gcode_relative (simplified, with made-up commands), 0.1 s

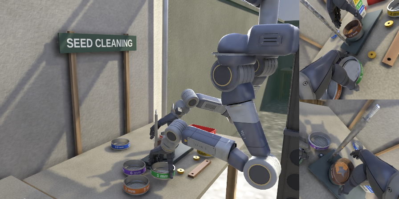R 451 -9 109, 0 0 -100, 97 25 0, 96, tips 15 -19 120, 21 112 121, 3 113 122, -12 113 118, -28 109 99. L 351 157 49, 0 0 -100, -86 51 0, 96, tips 15 10 124, 21 -106 124, 4 -102 126, -13 -98 122, -28 -98 106. Base. Camera -150 999 561, 55 -81 -21, -83 -56 0

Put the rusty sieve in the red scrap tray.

T1 G91 G1 X0.1 Y0.0 Z-6.9
T2 G91 G1 X0.0 Y-0.4 Z-4.4 A0.0 B0.0 C0.0 S84.1
